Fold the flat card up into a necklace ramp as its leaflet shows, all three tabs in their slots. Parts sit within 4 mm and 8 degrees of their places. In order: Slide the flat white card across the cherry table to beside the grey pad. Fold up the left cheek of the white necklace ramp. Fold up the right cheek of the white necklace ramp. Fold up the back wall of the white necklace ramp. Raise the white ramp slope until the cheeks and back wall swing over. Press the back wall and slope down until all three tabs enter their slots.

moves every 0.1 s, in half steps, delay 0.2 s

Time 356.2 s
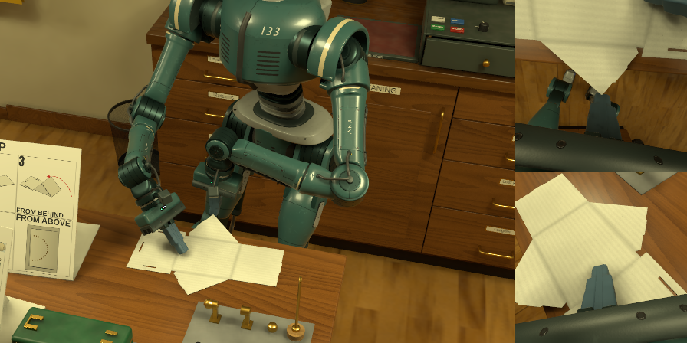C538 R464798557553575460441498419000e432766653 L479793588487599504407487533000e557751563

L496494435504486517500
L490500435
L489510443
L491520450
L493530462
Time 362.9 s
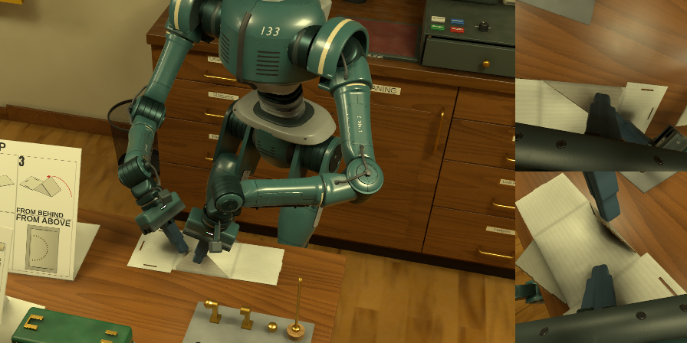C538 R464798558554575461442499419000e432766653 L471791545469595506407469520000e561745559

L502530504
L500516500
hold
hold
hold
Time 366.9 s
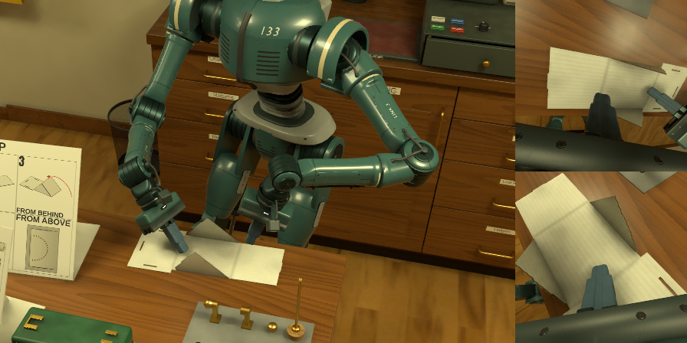C538 R464798557554575461442499419000e432766653 L501780549470595506407470520000e590734562

L572534494496498478500
L579542495496500475500
L572548494496500475500
L549554496496500478500
L527558497497500482500
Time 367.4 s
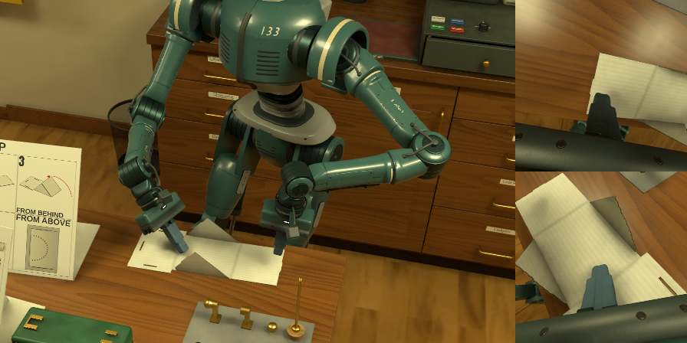C538 R464798557554575461442499419000e432766653 L519789548489599502403489520000e597731565

L507550498499500489500
L497538497
L489522501
L485510502
L479508503
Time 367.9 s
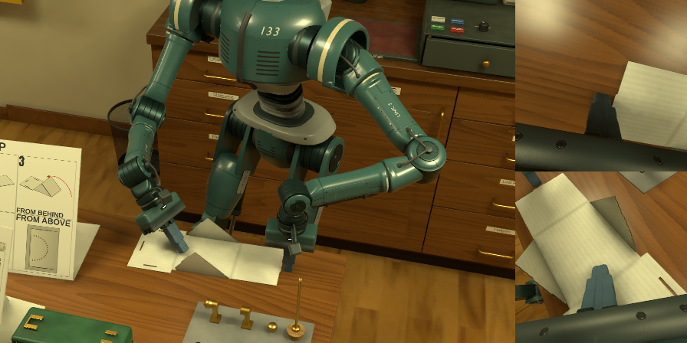C538 R464798557554575461442499419000e432766653 L523801547500600500402500520000e596734566

L478504504
L482494503
L487480502
L485466502
L480458504
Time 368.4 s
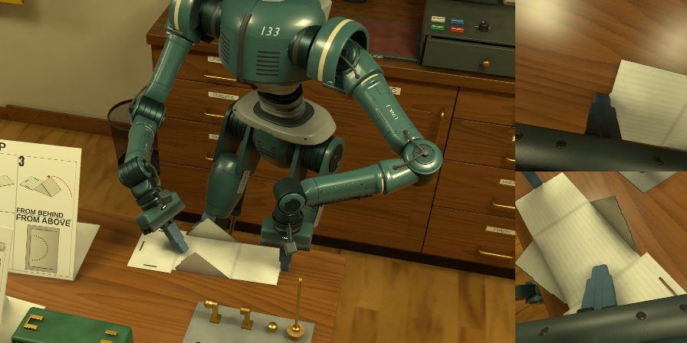C538 R464798557553575461442499419000e432766653 L521800547502600500402502520000e593736565

L472454505
L464450508502500504500
R501518501503500500500 L448446510504500517500
R504518501 L430450513506502527500
L409466518508502531500
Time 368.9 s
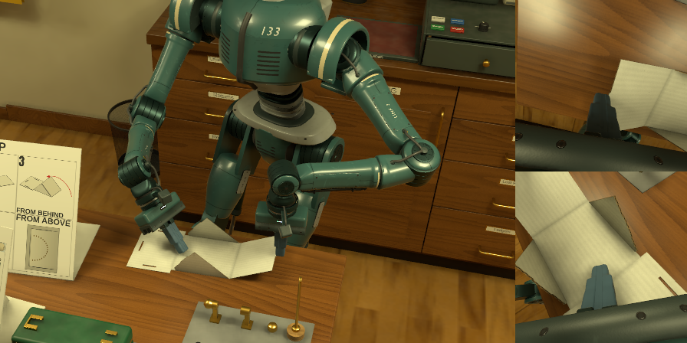C538 R463798557553575461441499419000e432766653 L517787548501600499402501519000e591734563

L391484521508502534500
L393498518508500531500
L405506517506500527500
L419524516504500517500
L433534513
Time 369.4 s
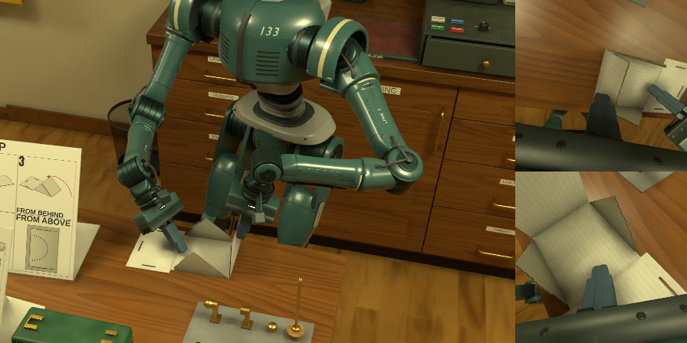C538 R463798557553575461441499419000e431766654 L493780553475597505405474519000e582738560

L452534509
L470528503
L486518501
hold
hold
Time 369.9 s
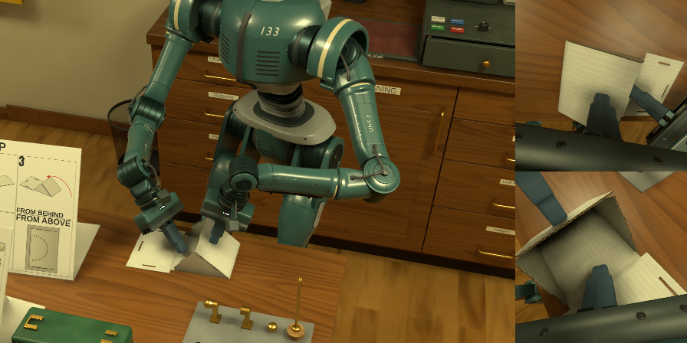C538 R463798557553575461441499419000e432766653 L479788556470595506407470519000e571745561

L503500497
L521482494
L545462489
L570458484
L587466481
L588486482498500496500
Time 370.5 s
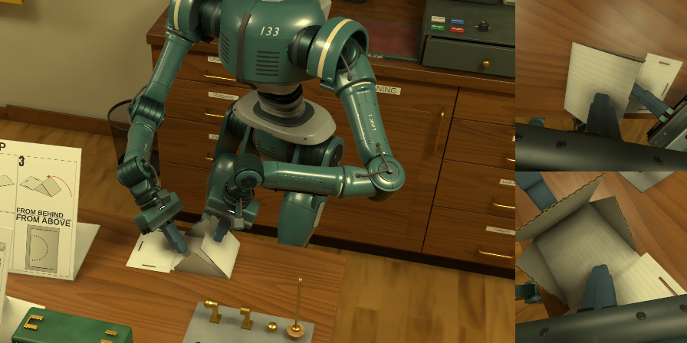C538 R463798557553575461441499419000e432766653 L484784555470595506407470519000e575743560

L581504484498500490500
L576518484498502487500
L567522485499502486500
L539514489498500490500
L512506495
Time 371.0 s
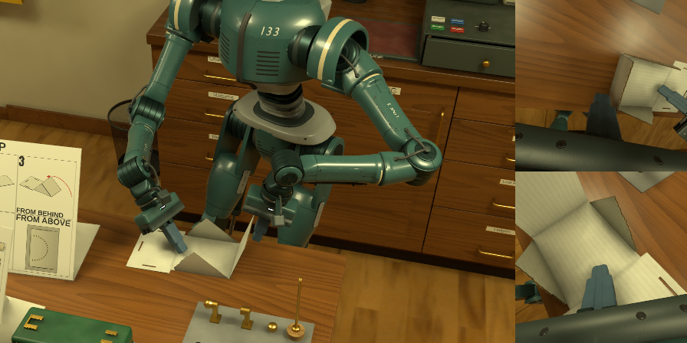C538 R463798557553575461441499419000e432766653 L506781551476597505405475519000e594734564

hold
hold
R499500504 L501506499501500499500
R491484510503502500500 L505510497501500496500
R469470523500510500500e485508529 L511516497498500493500
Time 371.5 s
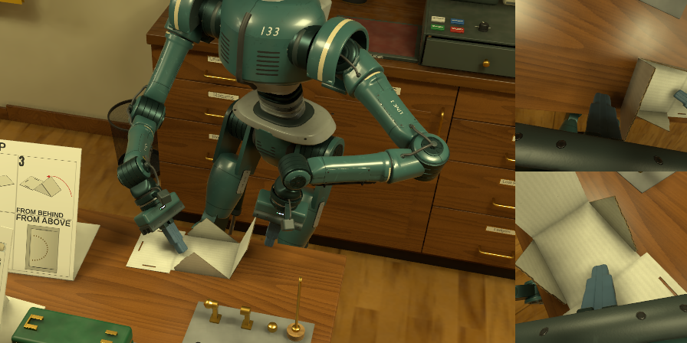C538 R463798557553575461441499419000e432766653 L511783550480598504404479520000e596732565

R449470540499520499500e479516554 L517524496498500490500
R439482550499526499500e476520569 L524536497498500485500
R437492553499528499500e478520576 L527544494496500483500
R437500553497530497500e482520578 L521546494496500483500
R441508552498528496500e487516574 L514544499498500485500
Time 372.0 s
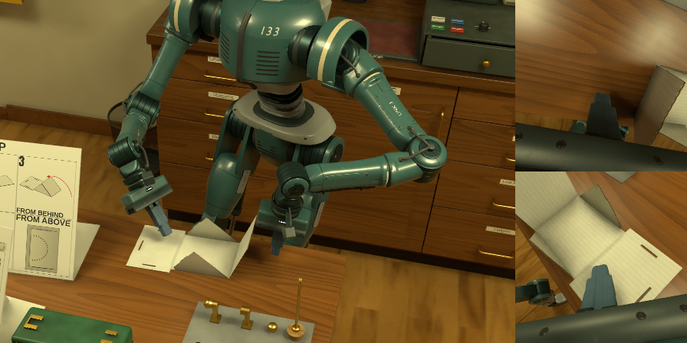C538 R452792567547575453429499429000e427769664 L516790548489599502403489520000e595733565

R458520535500518497500 L508534499498500487500
R478530518500510500500 L501524499498500493500
R493534507 L482518503
R497532503 L462514507
R500520500 L444508512e448522486
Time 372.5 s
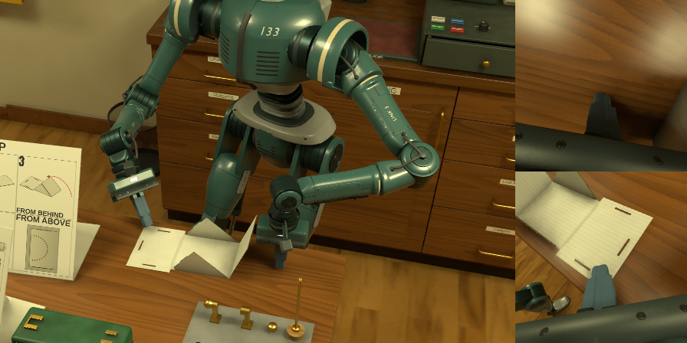C538 R441797577539573444418500443000e424772680 L518799548500600500402500520000e592737565

L433506513501500499500
L431502511
L438504512
L455508508
L466512505
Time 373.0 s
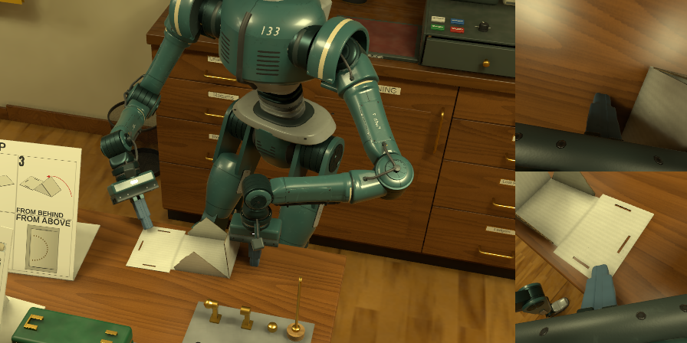C538 R441798577539572443418500443000e425773682 L502800551501600500402501520000e578744562

L472514505
R500518500 L472514505
L473512506
L473508506
L480498504
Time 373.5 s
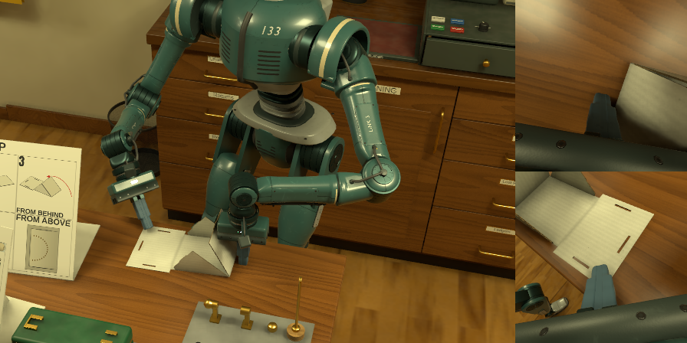C538 R441798577539572443418499443000e425773681 L497800552502600499402502519000e571746561

L487484502
L489468503
L486458504
L479450506
L473444506
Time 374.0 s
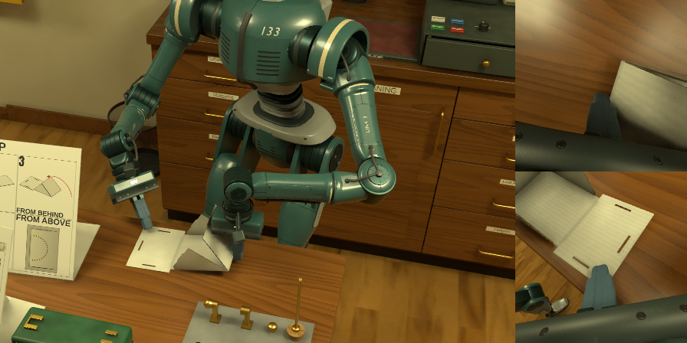C538 R441798577539572443418499443000e425773682 L493796553501600499402501520000e568745560

L465442509
L457444510e459476483
L448454510e453470480
L443466511502500504515e452470484
L441476512503500511500e464484492
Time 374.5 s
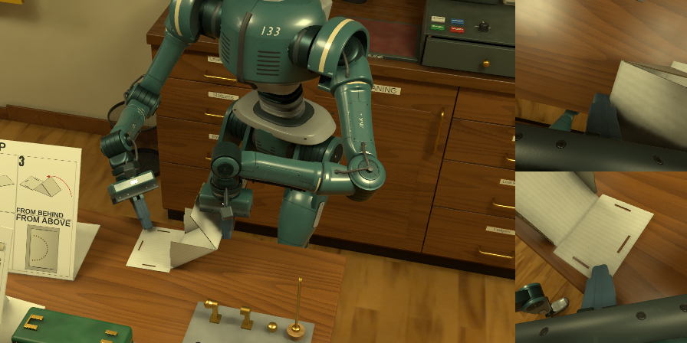C538 R441798577539572443418499443000e425773682 L486780554501600499402501520000e561741557

L444482512505500518528e480498498
L452480509504498525500
L454482507505500528524
L455486506506500527500
L455490506506500524518
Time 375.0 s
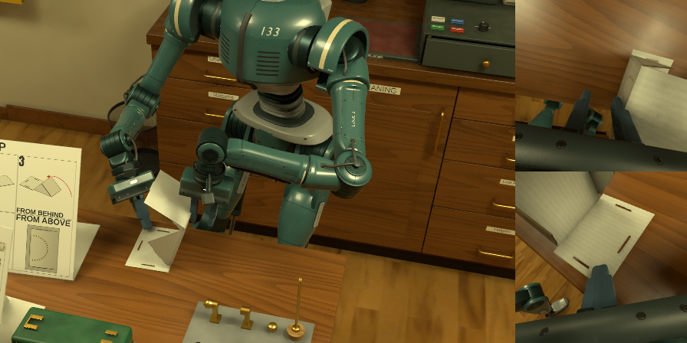C538 R440798577539572443418499443000e425773682 L472773557486599502403486519034e553737555

L459492504504500525500
L465492504505500528500
L465488504505498528500
L462484504505498528500
L456480507506500529500
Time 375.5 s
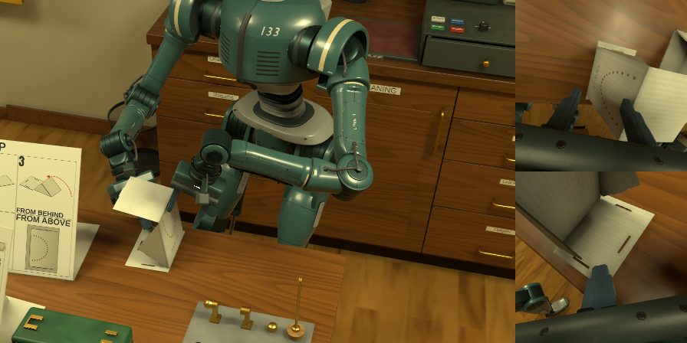C538 R440798577539572442417499443000e425773682 L462770559463593507409462518056e554740556

L455480508506502532504
L459480510505500534500
L475486504505500528500
L487492499504500517500
L494498498
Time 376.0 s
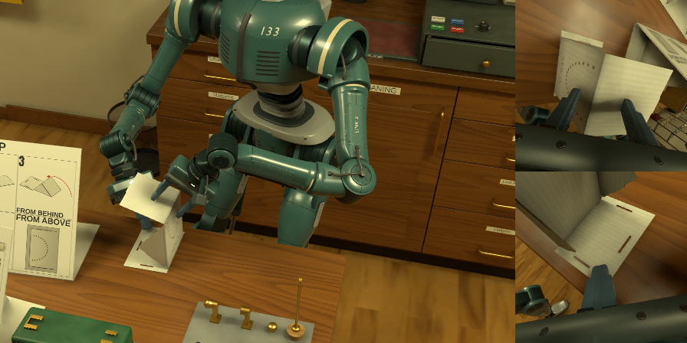C538 R440798577539571442417499444000e425773682 L452765561440579511423439516059e557745559

hold
hold
L497504497499502492500
L496504499498502485500
L494504498496504480500
L496506496496504478497
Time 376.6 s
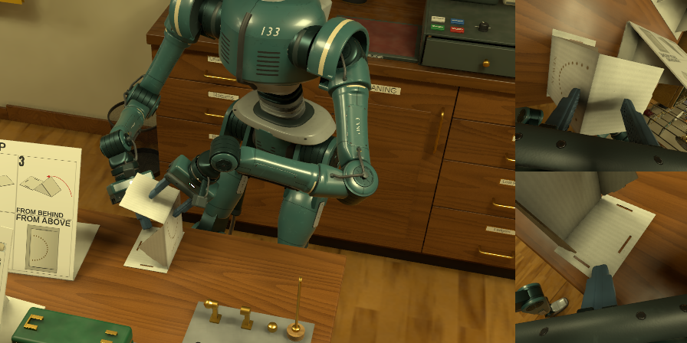C538 R440798577538572443417499444000e425773682 L451765561438577513424437516059e557746559

L494514498495502472500
R504516501 L494526500494500468497
R503508503 L493534502494500471500
R500494506 L493536502495500472497
R491470519 L490532502494500473500
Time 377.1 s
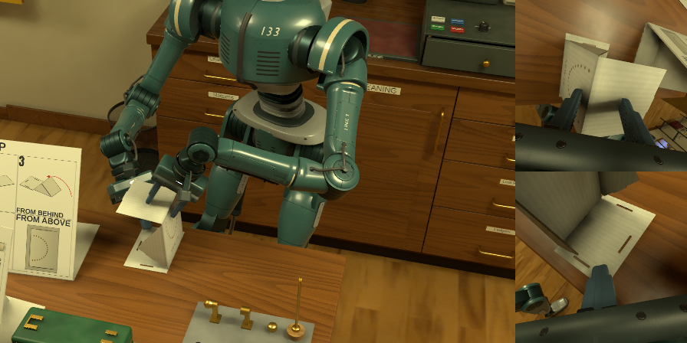C538 R440798577538572443417499444000e425773682 L450768561458590509412457520053e546740557

R478446531500500500514 L488526505494500476497
R470448543 L486524504494500476500
R467462549500500500525e481488537 L486522504494500476497
R466470547 L489518503497500479500
R470476543501500499512 L492516503497500482497
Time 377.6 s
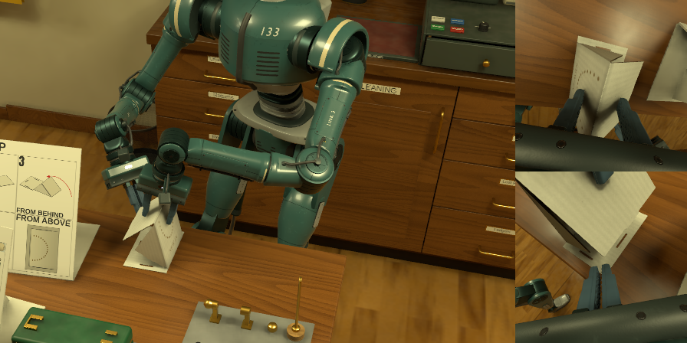C538 R436789583538573443417500444009e420771686 L447775561481598504404480521047e532737559

R478482531 L492516503494500479500
R486488522 L493514502494502473497
R494494510 L503510500496502475500
L513512498496500478497
L514516499496500475500
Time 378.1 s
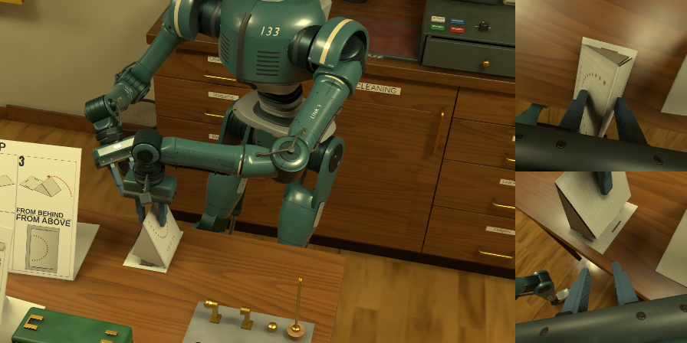C538 R429783593539573444417500444030e416768695 L444779562502600499402502522039e519733563

L508518499494500473500
L503518500494500476500
L499518501494500479500
L496522502496500483500
L496522502498500487500
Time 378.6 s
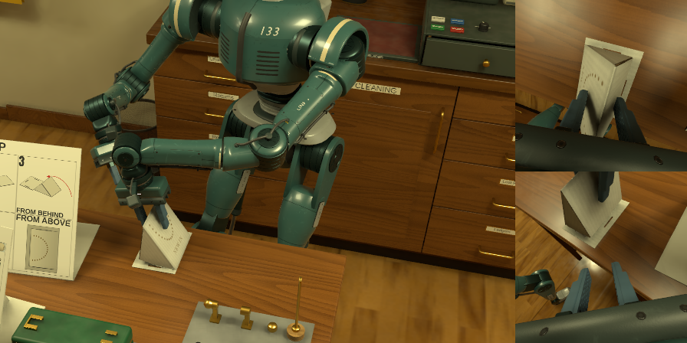C538 R429783594539573444417500444030e416768695 L447782561525597494406526521038e508729569

L497514500
L497512500
hold
hold
hold
hold
